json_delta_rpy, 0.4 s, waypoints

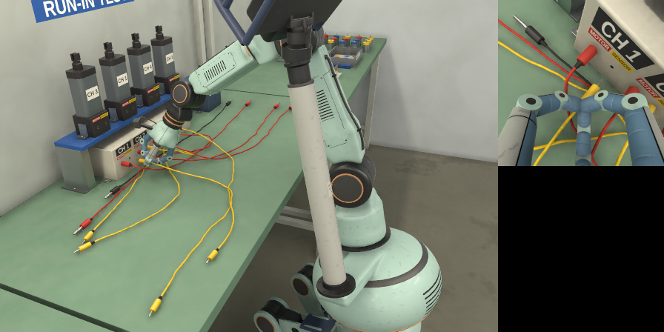R 528 230 39, 42 37 -83, 55 -83 -9, 0, tips 0 -7 133, 7 3 129, -5 8 134. Base. Camera -434 888 631, 57 -67 -48, -77 -64 -3

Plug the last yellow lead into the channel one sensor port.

{"arm": {"position": {"x": 15.0, "y": 6.9, "z": 2.8}, "rotation": {"roll": -0.5, "pitch": 1.0, "yaw": 0.5}, "thumb": {"thumb_x": 0.0, "thumb_y": 10.6, "thumb_z": -7.7}, "index": {"index_x": -8.1, "index_y": -3.9, "index_z": -5.8}, "middle": {"middle_x": 12.6, "middle_y": -12.0, "middle_z": -12.7}}, "base": {"forward": 0.1, "left": 0.1, "turn_left": 0.0}}
